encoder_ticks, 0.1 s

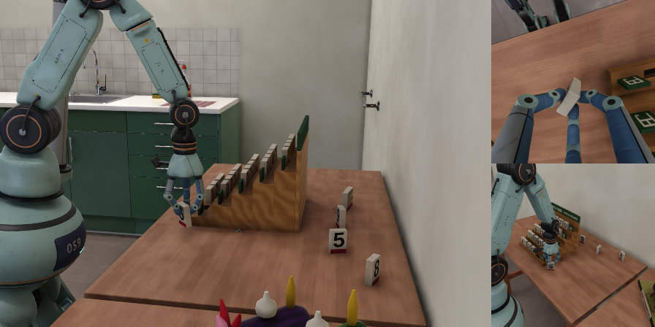R joints -16 17 130 -6 26 -25, 333 97 899, 0 -1 -100, 70 71 0, 17, tips 0 -21 147, 11 7 145, -12 8 146. Torso joints 274. Base. Camera 716 -1131 1333, -18 96 -24, 98 18 0
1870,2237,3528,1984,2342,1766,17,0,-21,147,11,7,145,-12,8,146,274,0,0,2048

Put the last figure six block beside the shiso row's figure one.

1830,2201,3517,1999,2377,1871,2,0,-16,145,7,3,143,-7,3,144,275,0,0,2048
